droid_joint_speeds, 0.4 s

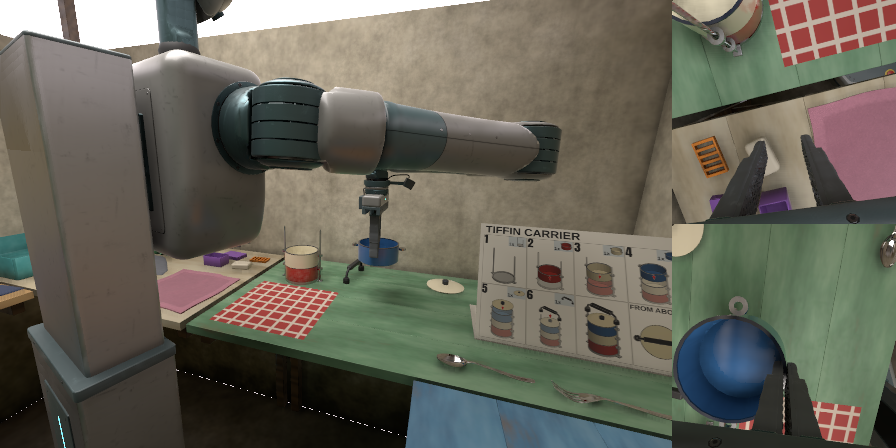R joints 86 41 -92 127 84 -88 -21, 472 -167 176, 0 -1 -100, -96 -29 0, 4. L joints 77 70 -92 132 -103 83 -15, 422 349 127, 0 0 -100, -98 -20 0, 42. Torso joints 740. Base. Camera -256 -551 437, 80 57 -22, 58 -81 2

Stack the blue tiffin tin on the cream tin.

[0.17, -0.53, 0.12, -0.21, 0.23, -0.09, 0.34, 1.00, -0.01, 0.00, 0.00, 0.00, -0.01, 0.00, 0.00, 0.67, 0.002, 0.000, 0.000, 0.000]
